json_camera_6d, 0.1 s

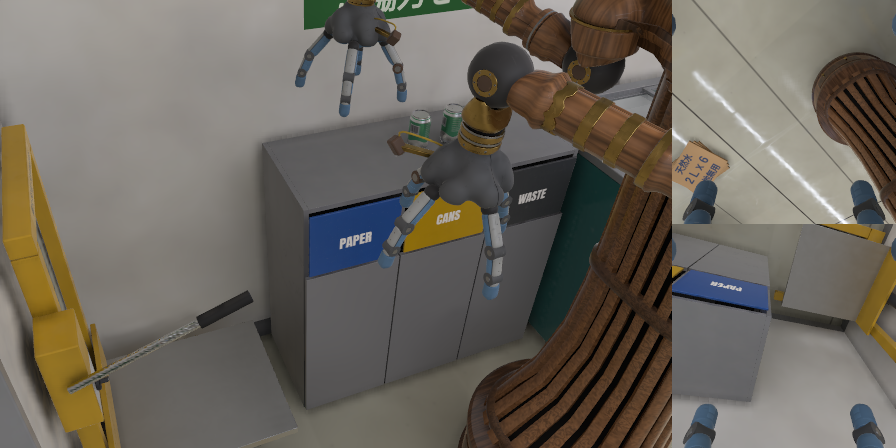R 32 -293 1347, -9 81 58, -99 -15 6, 195, tips 0 -110 179, 109 0 179, 0 109 179, -109 0 179. L 171 26 977, -13 76 64, -48 -61 63, 195, tips 0 110 179, 110 0 179, 0 -110 179, -110 0 179. Camera 1951, 3 -78 -62
{"right": {"position": [0.032, -0.293, 1.347], "rotation": [-0.134, 0.564, -0.815, -0.986, -0.155, 0.055], "gripper": 0.195, "thumb": [0.000, -0.110, 0.179], "index": [0.109, 0.000, 0.179], "middle": [0.000, 0.109, 0.179], "ring": [-0.109, 0.000, 0.179]}, "left": {"position": [0.171, 0.026, 0.977], "rotation": [-0.869, 0.220, -0.442, -0.476, -0.614, 0.630], "gripper": 0.195, "thumb": [0.000, 0.110, 0.179], "index": [0.110, 0.000, 0.179], "middle": [0.000, -0.110, 0.179], "ring": [-0.110, 0.000, 0.179]}}

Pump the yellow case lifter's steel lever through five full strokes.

{"right": {"position": [0.032, -0.292, 1.346], "rotation": [-0.134, 0.564, -0.815, -0.986, -0.155, 0.055], "gripper": 0.195, "thumb": [0.000, -0.110, 0.179], "index": [0.109, 0.000, 0.179], "middle": [0.000, 0.109, 0.179], "ring": [-0.109, 0.000, 0.179]}, "left": {"position": [0.171, 0.026, 0.976], "rotation": [-0.869, 0.220, -0.442, -0.476, -0.614, 0.630], "gripper": 0.195, "thumb": [0.000, 0.110, 0.179], "index": [0.110, 0.000, 0.179], "middle": [0.000, -0.110, 0.179], "ring": [-0.110, 0.000, 0.179]}}
